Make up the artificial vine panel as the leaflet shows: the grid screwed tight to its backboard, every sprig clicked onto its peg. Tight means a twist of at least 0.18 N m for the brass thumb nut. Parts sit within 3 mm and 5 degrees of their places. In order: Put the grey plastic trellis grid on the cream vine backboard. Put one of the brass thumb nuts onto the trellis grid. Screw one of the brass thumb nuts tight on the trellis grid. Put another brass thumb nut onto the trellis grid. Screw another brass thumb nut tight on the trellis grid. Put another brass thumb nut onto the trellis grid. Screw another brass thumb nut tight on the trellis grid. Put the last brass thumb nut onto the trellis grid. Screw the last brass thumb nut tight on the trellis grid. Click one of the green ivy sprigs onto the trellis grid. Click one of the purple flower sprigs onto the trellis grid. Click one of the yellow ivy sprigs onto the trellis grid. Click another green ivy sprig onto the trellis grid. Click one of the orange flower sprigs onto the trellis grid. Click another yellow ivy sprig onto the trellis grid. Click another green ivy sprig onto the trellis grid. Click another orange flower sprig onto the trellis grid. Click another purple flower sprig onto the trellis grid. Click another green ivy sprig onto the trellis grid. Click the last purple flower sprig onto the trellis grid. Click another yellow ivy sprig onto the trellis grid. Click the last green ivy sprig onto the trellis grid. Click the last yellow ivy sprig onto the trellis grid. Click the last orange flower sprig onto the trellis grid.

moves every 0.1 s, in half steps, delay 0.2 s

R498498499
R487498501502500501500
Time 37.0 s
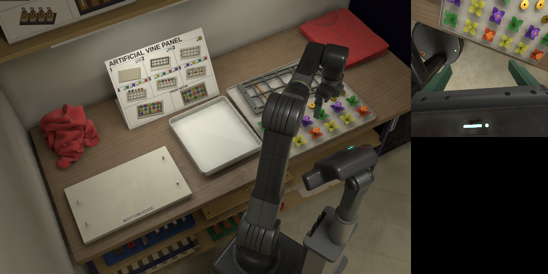C552 R588816529500600500560500580110e537736454

R468496503505502504500
R439492508507504508500
R415490512511506509500
R399488516512506512500
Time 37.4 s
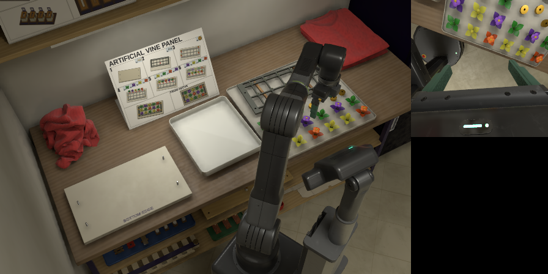C552 R583816530498600502561500579110e536736453

R391486517513506515500
R389486518513508515500
R389484518515508516500
R389484518515508516500
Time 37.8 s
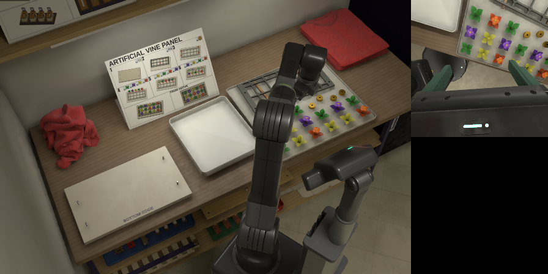C552 R562813533489599511565498576110e530733446

R389484518515508516500
R387486517515506516500
R387486517515506516500
R389484518516508514500
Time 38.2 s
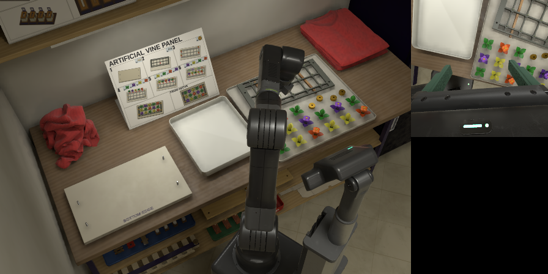C552 R538810537480595523570498572110e525731438

R390484516513508515500
R390484516515506516500
R389484518515506516500
R389484518515508516500
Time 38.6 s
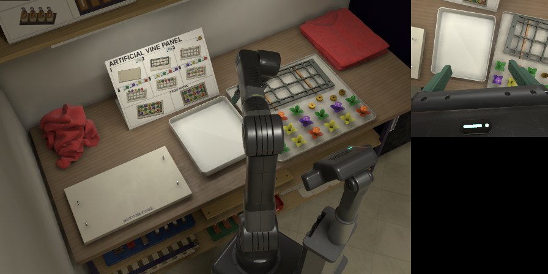C552 R514807541472590533574498568110e522731433

R391482519515508516500
R395484518516506514500
R400486516514506513500
R420488512510504511500
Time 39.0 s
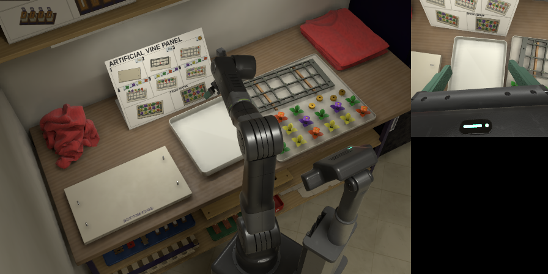C552 R491804545465583544578499563110e520730430

R446490508507504508500
R472494505505502504500
hold
hold
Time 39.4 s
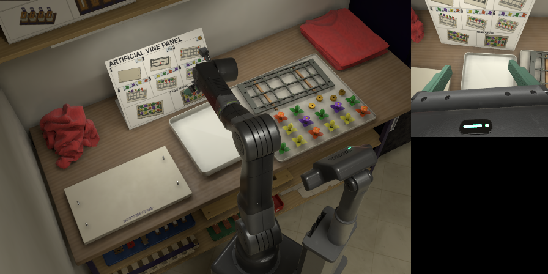C552 R477802548462578550580500561110e518730431

hold
hold
hold
R501498498
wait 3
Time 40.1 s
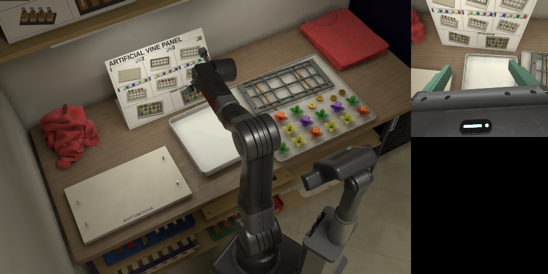C552 R476802548461577551580500561110e518730431

B499498495
B497492482
B493484465
B490477449
B488473439
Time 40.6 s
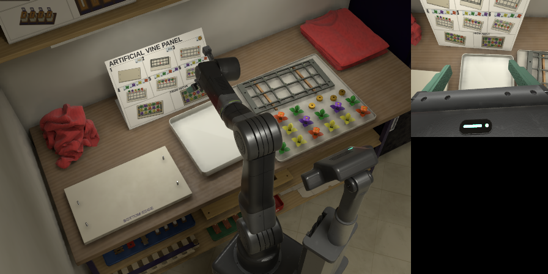C552 R482802551463577552582500558110e519730432

B487472434
B487472435
B489474441
B491479452
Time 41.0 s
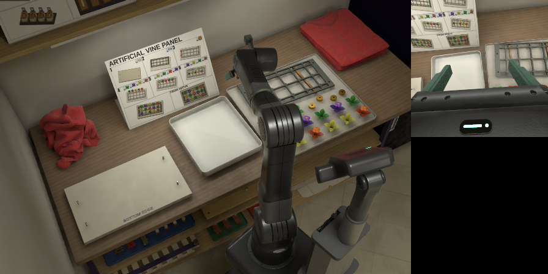C552 R520802564473577558591500542110e534730440

B494486467
R495498496 B497494485
hold
hold
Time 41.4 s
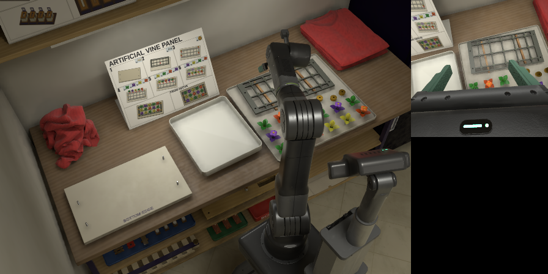C552 R547802569480577561595500530110e547730444

hold
hold
hold
hold
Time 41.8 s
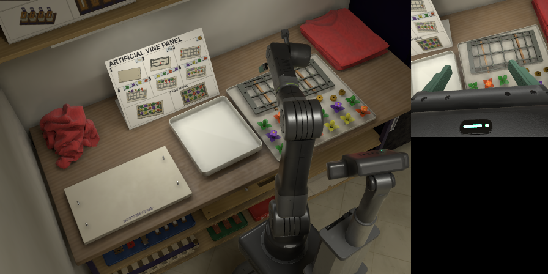C552 R547802568481577561595500530110e547730444

R502512510496500498460
R507528523491498496460
R515548540483498494460
R521562551477498492460
R521572560475496491460
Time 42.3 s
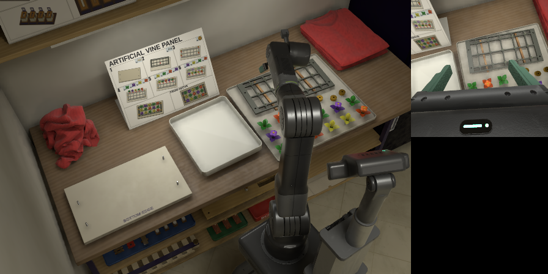C552 R548805571481579558595500531102e547731448

R522576563474496490468
R524576564474496490500
R525574562474496488500
R525574562474496488500
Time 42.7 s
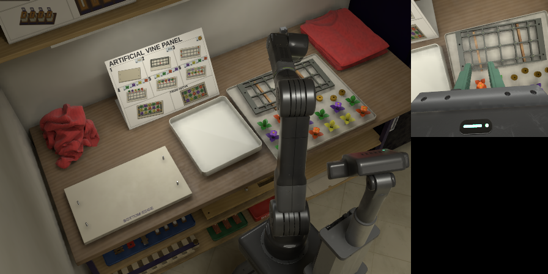C552 R552820583485589542594500533030e547737471

R523574561474496490500
R525574562474496490500
R523572561474496488500
R523566556476498489500
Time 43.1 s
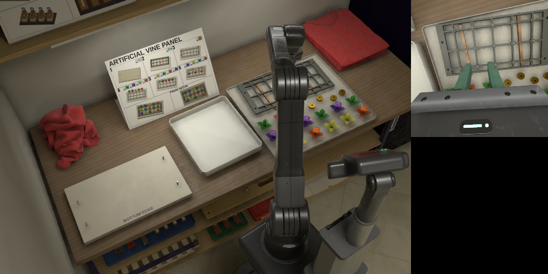C552 R558836597491597523593500536030e547751496

R520558548479498493500
R515542535485498495500
R508528521491498496500
R503510508
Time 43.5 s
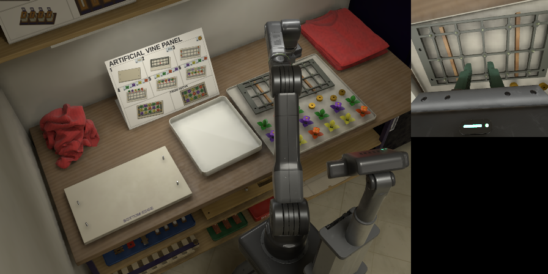C552 R562849609497600507592500538030e548772518

hold
hold
R501498498500500500500
hold
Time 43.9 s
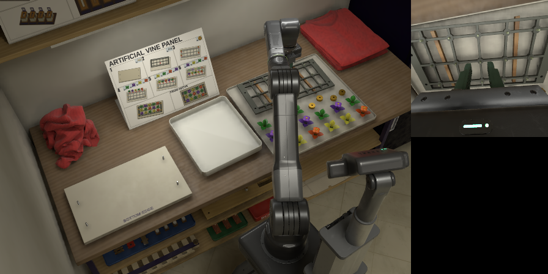C552 R564855613500600500592500539030e548779523

hold
R499498497
hold
hold
R497496497
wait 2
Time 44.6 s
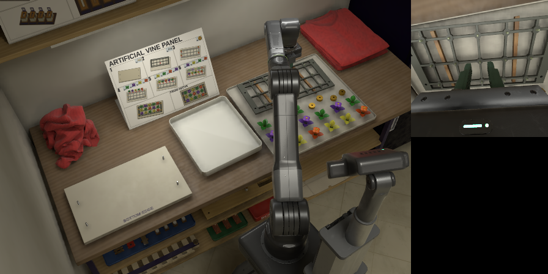C552 R564855613500600500592500539030e548779523

hold
R500516500
R499534502
R499550502
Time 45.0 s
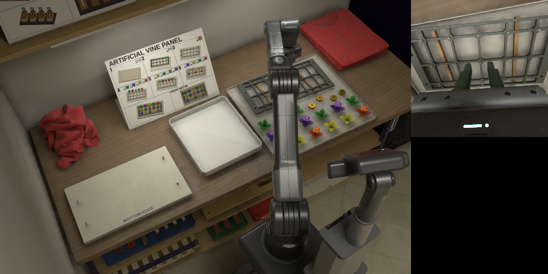C552 R564855613500600500592500539030e548779523

R497554501
R497548501
R500536500
R501526498
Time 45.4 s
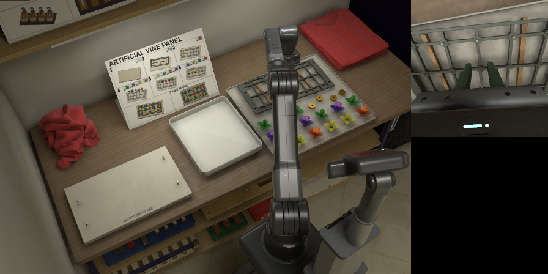C552 R563866614500600500592500539030e548783525

R499522497
R499514497
hold
hold
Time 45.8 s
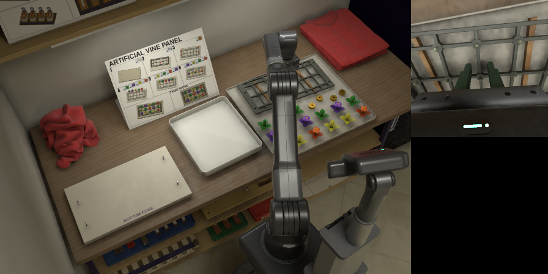C552 R563872614500600500592500539030e548786527

R499496497501500498470
hold
R499498497500500500500
hold
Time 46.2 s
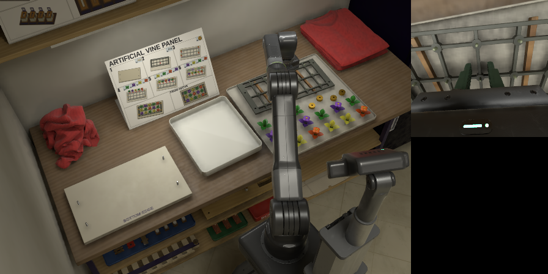C552 R563872614500600500592500539030e547786527

hold
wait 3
R499478497
R499454497
R499422497
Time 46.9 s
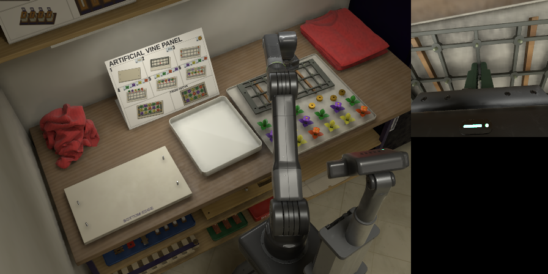C552 R563872614500600500592500539005e547786527

R494404493
R475402478
R453418459
R432446441500498500500
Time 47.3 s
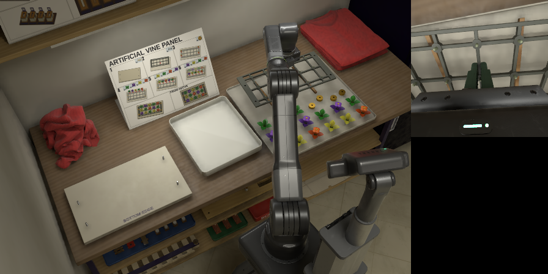C552 R563858614500600500592500539005e547781524

R421474431
R415490426
R415492426
R415492426498498499500
